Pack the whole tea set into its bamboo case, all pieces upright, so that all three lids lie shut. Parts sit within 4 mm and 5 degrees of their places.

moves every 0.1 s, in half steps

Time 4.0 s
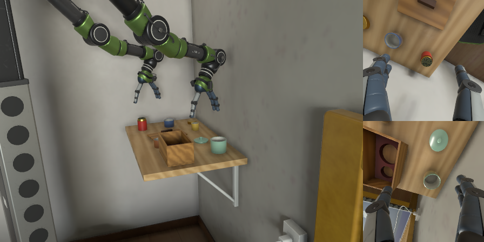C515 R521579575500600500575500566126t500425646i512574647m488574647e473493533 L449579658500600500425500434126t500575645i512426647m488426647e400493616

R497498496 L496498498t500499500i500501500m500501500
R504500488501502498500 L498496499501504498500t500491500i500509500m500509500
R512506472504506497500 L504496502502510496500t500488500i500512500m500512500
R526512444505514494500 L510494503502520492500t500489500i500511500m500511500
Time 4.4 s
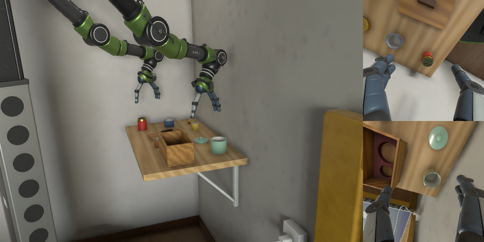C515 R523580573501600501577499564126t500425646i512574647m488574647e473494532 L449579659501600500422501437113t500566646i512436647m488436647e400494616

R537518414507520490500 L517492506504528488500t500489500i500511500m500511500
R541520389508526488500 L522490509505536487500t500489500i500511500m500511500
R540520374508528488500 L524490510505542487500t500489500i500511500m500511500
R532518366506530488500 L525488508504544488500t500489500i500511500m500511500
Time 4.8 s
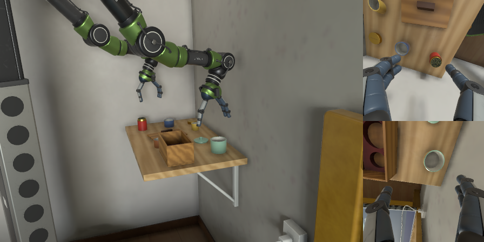C515 R530584554507600505585491551126t500425646i512574647m488574647e470502519 L454578661509600501411509455088t500553646i512448647m488448647e400494615

R524514364506532488500 L527488509504544488500t500489500i500511500m500511500
R514512363505532487500 L526486506504544488500t500489500i500511500m500511500
R505506363505532487500 L526486506504546488500t500489500i500511500m500511500
R494502362505532485500 L524484506503546490500t500493500i500506500m500506500
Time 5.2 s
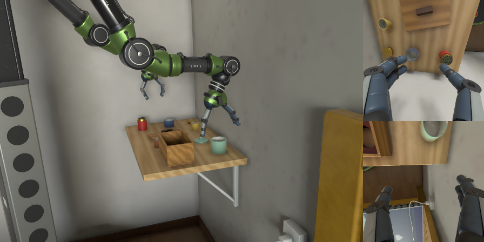C515 R533586531516598506593483534126t500425646i512574647m488574647e462510505 L459576662516599500403516481063t500540646i512461647m488461647e401494614

R483496361504532484500 L524484506503546490500t500493499i500506499m500506499
R473492363503532486500 L524484506502544492500t500497500i500504500m500504500
R465486366501532485500 L525484504502544492500t500493498i500506499m500506499
R456482370501532485500 L525482504502544492500t500483496i500513498m500513498
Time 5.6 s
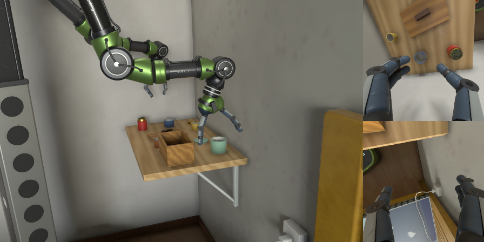C515 R530584507526596505595474515126t500425646i512574647m488574647e449517494 L464574663520598495402520508051t500534645i512466646m488466646e403493613

R447478374501534485500 L523480503504546493500t500496500i500503500m500503500
R438472380499534484500 L521480502503546495500t500503502i500498501m500498501
R430466386498534486500 L521480502503546495500t500509502
R422460393497534485500 L521480502502546496500
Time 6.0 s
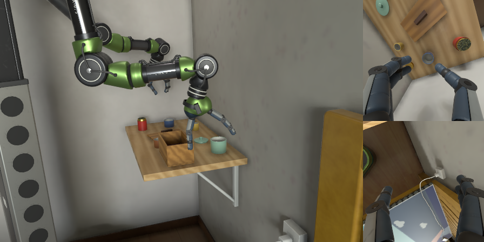C515 R519579486535594499594465496126t500425646i512574647m488574647e432520490 L468570663521597491409523535049t500533646i512467647m488467647e404493612

R416454401497534485500 L521480502502546496500i500499500m500499500
R410448409497534485500 L520478501504546497500
R404444415497534485500 L521478499504546497500
R403440426496534487500 L519478498504546497500
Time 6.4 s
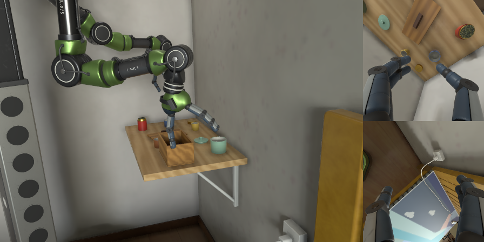C515 R504570469543590490587456478126t500425646i512574647m488574647e414520492 L472567663519597486423524559051t500535645i512467647m488467647e405493612

R405438436496532487500 L519480498504544497500
R417444451495528488500 L518480500503544499500
R437456465496520491500 L518478500504546500500
R461472480496512495500 L521476499504546500500
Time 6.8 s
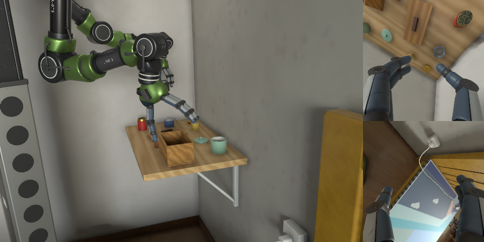C515 R491561461547587482579450466126t500425646i512574647m488574647e402517499 L475563664516597483442523578051t500535645i512467647m488467647e406492611

L520478497504546500500
R493496496 L520478497504546500500
L519478498506546501500
L521476499506546501500
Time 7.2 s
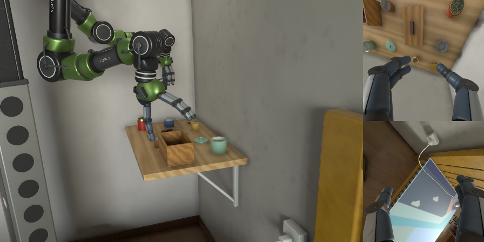C515 R490560460546586480579449465126t500425646i512574647m488574647e400517500 L479560663510598482466520592051t500535645i512467647m488467647e407492610

L519476498506544501500
L519476498506544501500
L521476499507544499500
L523474498507546499500
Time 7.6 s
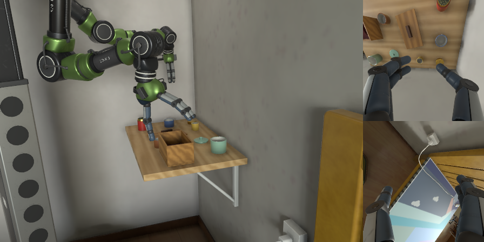C515 R490560460546586480579450465126t500425646i512574647m488574647e400517500 L483556663505599484491516598051t500535645i512467647m488467647e408491609

L523474498507546499500
L523474498509546500500
L523474498509544500500
L526474498509544500500
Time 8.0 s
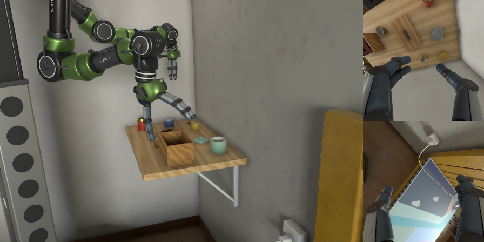C515 R490560460546586480579450465126t500425646i512574647m488574647e400517500 L487552663501599488518512598051t500535645i512467647m488467647e409491608

L527474496510544498500
L530474495510546498500
L530474495511546497500
L532472494511544497500
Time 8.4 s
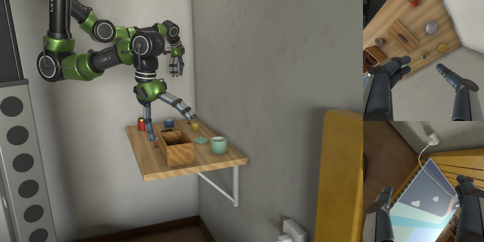C515 R490560460546586480579450465126t500425646i512574647m488574647e400517500 L493547663499600494545506589051t500535645i512467647m488467647e410490607

L530474493511540497500
L526478493511534497500
L521482495508526497500
L512488495504516497500
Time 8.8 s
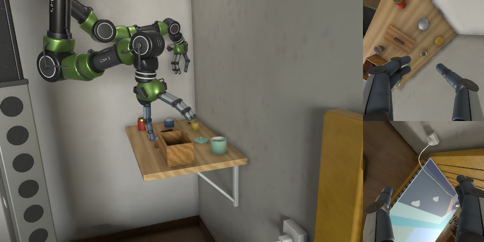C515 R490560460546586480579450465126t500425646i512574647m488574647e400517500 L498544662500600500561500579051t500535645i512467647m488467647e411490606

L505494498501508498500
hold
hold
L496498498
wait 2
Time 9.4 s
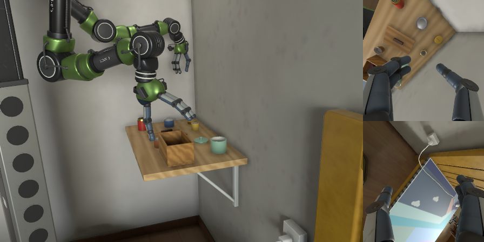C515 R490560460546586480579450465126t500425646i512574647m488574647e400517500 L498544662500600500563500578051t500535645i512467647m488467647e411490606

hold
hold
R496498498 L496498498
L495496497
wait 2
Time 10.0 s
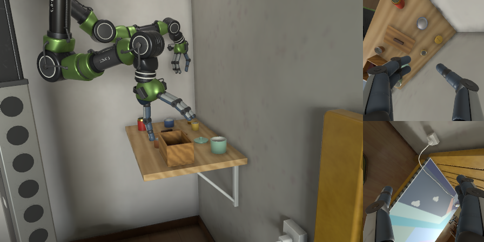C515 R490560460546586480579450465126t500425646i512574647m488574647e400517500 L498544662500600500563500578051t500535645i512467647m488467647e411491606

hold
hold
B500495500
B500483500
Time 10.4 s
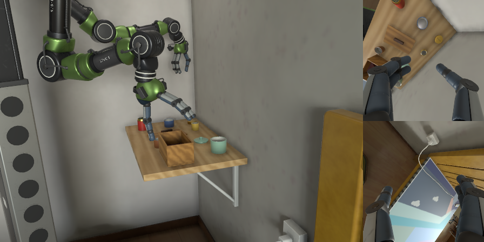C515 R490560460547586480579449465126t500425646i512574647m488574647e400517500 L498544661501600500563500578051t500535645i512467647m488467647e411491606

B500470500
B500463500
R507506486502502501500 B500466500
L504498493 B500479500
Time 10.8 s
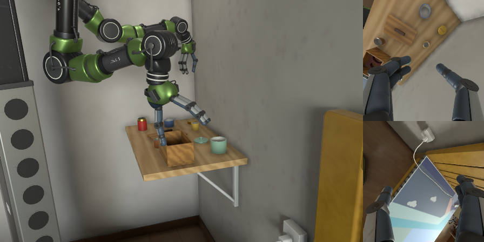C515 R500561448546587480579450464126t500425646i512574647m488574647e409517490 L509543649500600500563500578051t500535645i512467647m488467647e420490596

hold
hold
R482488518
hold
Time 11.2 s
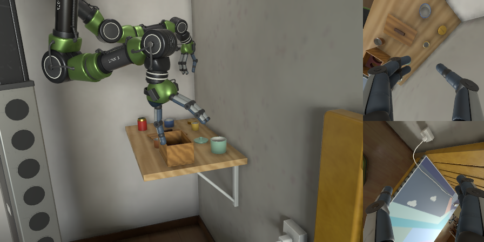C515 R498559450546586479579449465126t500425646i512574647m488574647e409516489 L507544652501600500563500578051t500535645i512467647m488467647e420491595

hold
hold
hold
hold
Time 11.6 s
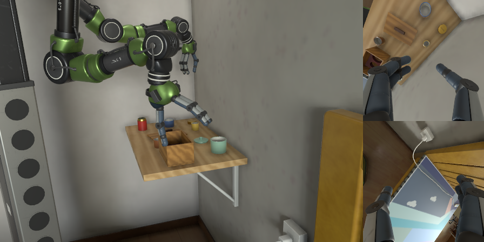C515 R500561448546586480579450464126t500425646i512574647m488574647e410517489 L509543649500600500563500578051t500535645i512467647m488467647e421490595

hold
hold
hold
hold
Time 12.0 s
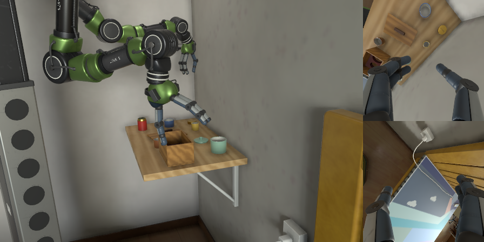C515 R499560449546586480579449465126t500425646i512574647m488574647e410517489 L508544651500600500563500578051t500535645i512467647m488467647e421490595

hold
R499506497 L500504496
R499514497e501516498 L499512497e502512501
R497526501e501528498 L496526500e502526501
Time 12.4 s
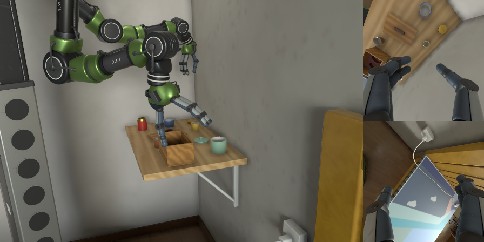C515 R500562448546586480579450464126t500425646i512574647m488574647e410517489 L508545650500600500563500578051t500535645i512467647m488467647e421491595

R497536501e501544498 L495538502e502540501
R497546501e501548498 L496548503e502546501
R498558499e500552500 L497556501e502548501
R498562499e498552499 L498560499e502550501
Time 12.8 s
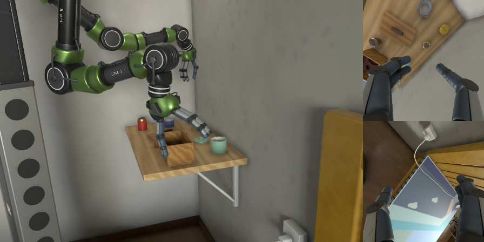C515 R500571449546586480579450464126t500425646i512574647m488574647e410525489 L508554650500600500563500578051t500535645i512467647m488467647e421499595

R496560498e498552499 L499558497e502550501
R496554498e500552500 L497554496e502550501
R496548498e501552498 L496548498e502550501
R498548499e501552498 L496548500e502550501
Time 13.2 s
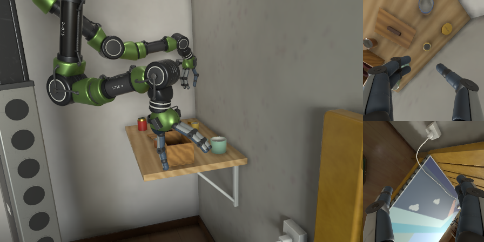C515 R499580449546586480579450464126t500425646i512574647m488574647e410534489 L508564650500600500563500578051t500535645i512467647m488467647e421508595

R498550499e501552498 L497550501e502548501
R498550499e501552498 L498550499e504548502
R498552499e501552498 L498550499e504548502
R498550499e501552498 L498548499e502550501
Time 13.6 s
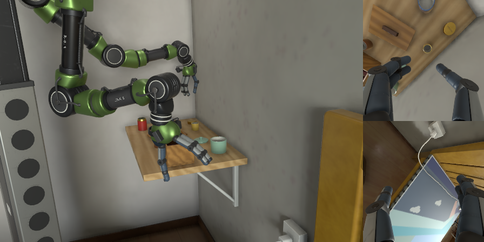C515 R499589449546586480579450464126t500425646i512574647m488574647e410543489 L508573650500600500563500578051t500535645i512467647m488467647e421517595

R498552499e501552498 L498550499e502550501
R497548501e501552498 L498548499e502550501
R497550501e501552498 L498548499e502550501
R497550501e501552498 L498548499e502550501
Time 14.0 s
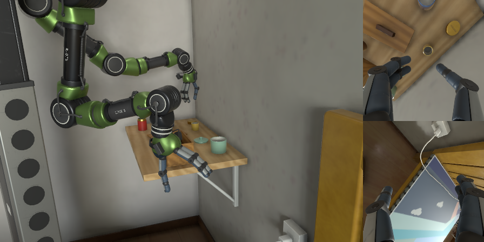C515 R499598449546586480579450464126t500425646i512574647m488574647e410552489 L508582650500600500563500578051t500535645i512467647m488467647e421526595

R498552499e501552498 L498550499e502550501
R498550499e501552498 L498550499e502550501
R498550499e501552498 L498550499e502550501
R498550499e501552498 L497550501e502550501
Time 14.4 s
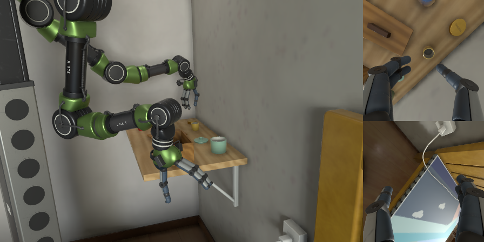C515 R499607449546586480579450464126t500425646i512574647m488574647e410561489 L508591650500600500563500578051t500535645i512467647m488467647e421535595

R498550499e501552498 L496550500e502550501
R498548499e501552498 L496548500e502550501
R498548499e501552498 L498548499e502550501
R498544499e501554498 L498542499e502550501
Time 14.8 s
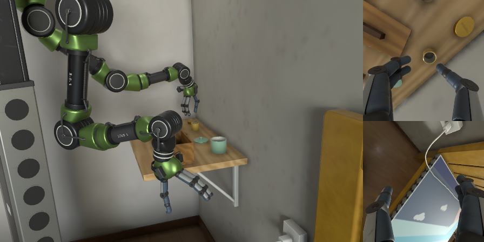C515 R499616449546586480579450464126t500425646i512574647m488574647e410570489 L508599650500600500563500578051t500535645i512467647m488467647e421544595

R498536499e504550497 L498534499e502546501
R498524499e503536499 L498522499e502532501
L498512499
hold
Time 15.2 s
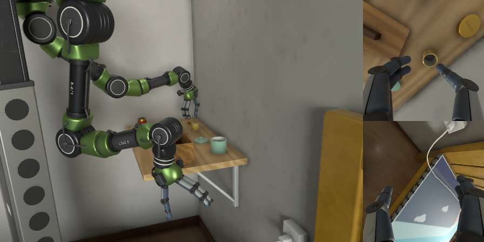C515 R499620449546586480579450464126t500425646i512574647m488574647e410577489 L508603650500600500563500578051t500535645i512467647m488467647e421550595

hold
hold
L506516505
L515532510
L521546515
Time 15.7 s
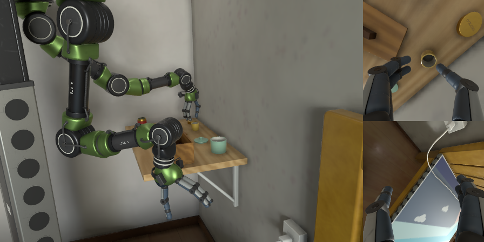C515 R499620449546586480579450464126t500425646i512574647m488574647e410577489 L510607651500600500563500578051t500535645i512467647m488467647e422549595

L520548514
L512544508500500500500
L505536503t500496500i500504500m500504500
L500522500t500495500i500505500m500505500
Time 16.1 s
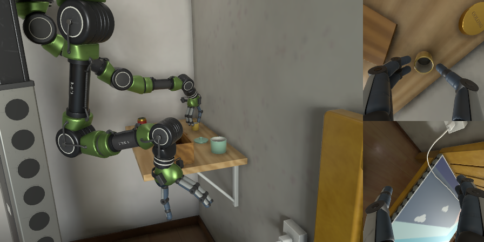C515 R499620449546586480579450464126t500425646i512574647m488574647e410577489 L512614653500600500563500578048t500533645i512468647m488468647e426543598

L498512499i500505500m500505500
Lt500495500i500505500m500505500
Lt500495500i500505500m500505500
Lt500495500i500505500m500505500
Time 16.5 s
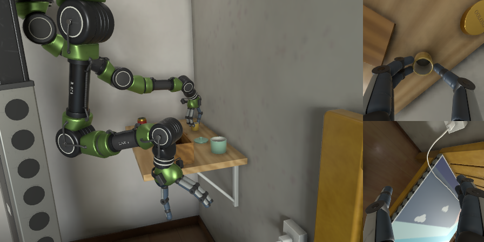C515 R499620449546586480579450464126t500425646i512574647m488574647e410577489 L512616653500600500563500578037t500528645i512474647m488474647e427542598

Lt500495500i500505500m500505500
Lt500498499i500502499m500502499
Lt500495499i500504499m500504499
Lt500492498i500506498m500506498
Li500507498m500507498
Lt500491497i500508498
L498496499m500507498
L496482498
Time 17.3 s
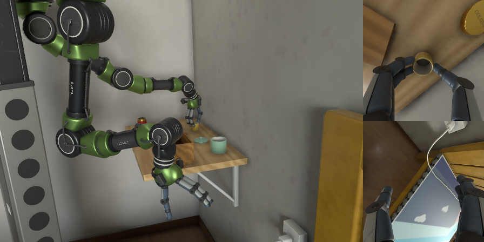C515 R499620449546586480579450464126t500425646i512574647m488574647e410577489 L512616653500600500563500578034t500526645i512475646m488475646e427542598

L495462497t500492498
L486442484
L473434466
L453442438500498500500
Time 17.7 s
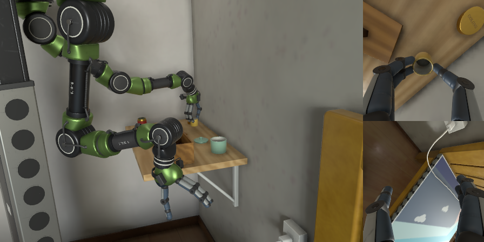C515 R499620449546586480579450464126t500425646i512574647m488574647e410577489 L511608651500600500563500578034t500526645i512475646m488475646e423548596

L435460417500496500500
L422480402
L419492396499494502500
L418498393
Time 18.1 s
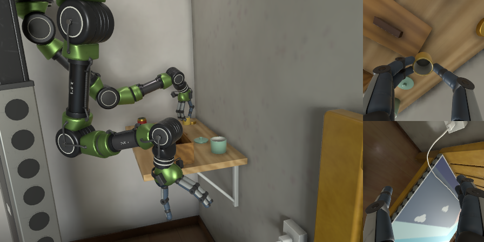C515 R499620449546586480579450464126t500425646i512574647m488574647e410577489 L499602635501600501561499579034t500526645i512475646m488475646e411562585

L418498393499496502500
L419500396499496502500
L419500396499496502500
L419500396499494502500
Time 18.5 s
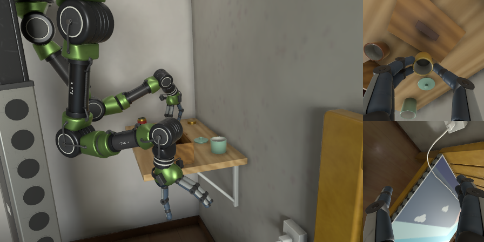C515 R499620449546586480579450464126t500425646i512574647m488574647e410577489 L485602617501600501559499581034t500526645i512475646m488475646e397572575

L419500396
L421500399499496502500
L428500407499496502500
L443500426
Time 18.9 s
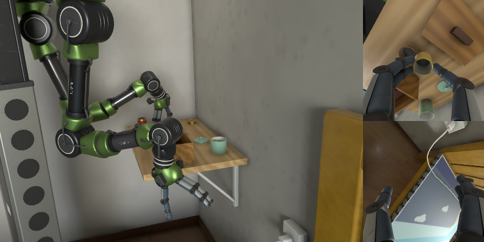C515 R499620449546586480579450464126t500425646i512574647m488574647e410577489 L472602600501600501557499582034t500526645i512475646m488475646e383577567

L459500448
L477500470497498501500
hold
L496500495
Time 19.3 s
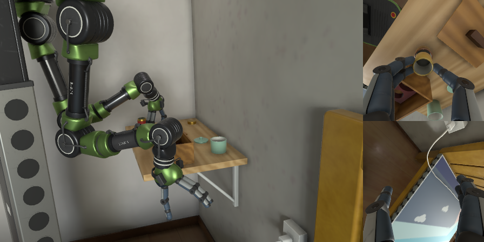C515 R499620449546586480579450464126t500425646i512574647m488574647e410577489 L467602593500600500556500583034t500526645i512475646m488475646e378578564

hold
hold
hold
L499512502
L501524503
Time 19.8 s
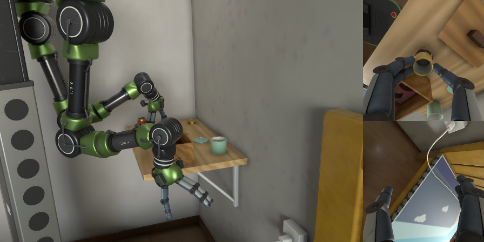C515 R499620449546586480579450464126t500425646i512574647m488574647e410577489 L467603593500600500556500583034t500526645i512475646m488475646e378578564

L501536503
L499538502
L497536501
L497530501t500494499i500506499m500505499
